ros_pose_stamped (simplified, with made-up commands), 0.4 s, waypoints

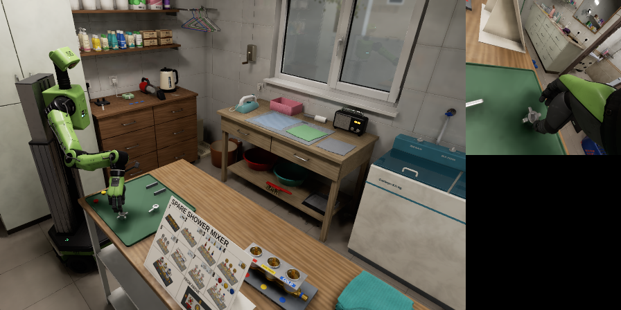R 521 -620 898, 0 0 -100, 2 -100 0, 42, tips 15 18 125, 24 75 125, 6 76 125, -10 40 66. Base. Camera 1001 -1735 1775, 2 88 -47, 100 0 3
pose: {position: {x: 0.5206, y: -0.6196, z: 0.8982}, orientation: {x: -1.000, y: -0.011, z: 0.002, w: 0.001}}
gripper: {position: 0.0419}
thumb: {thumb_x: 0.0151, thumb_y: 0.0183, thumb_z: 0.1245}
index: {index_x: 0.0240, index_y: 0.0749, index_z: 0.1253}
middle: {middle_x: 0.0060, middle_y: 0.0757, middle_z: 0.1255}
ring: {ring_x: -0.0099, ring_y: 0.0403, ring_z: 0.0661}
base: {forward: 0.0000, left: 0.0000, turn_left: 0.000}

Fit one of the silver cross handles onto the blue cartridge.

pose: {position: {x: 0.5204, y: -0.6196, z: 0.8528}, orientation: {x: -1.000, y: -0.015, z: 0.001, w: 0.002}}
thumb: {thumb_x: 0.0151, thumb_y: 0.0184, thumb_z: 0.1245}
ring: {ring_x: -0.0099, ring_y: 0.0403, ring_z: 0.0654}
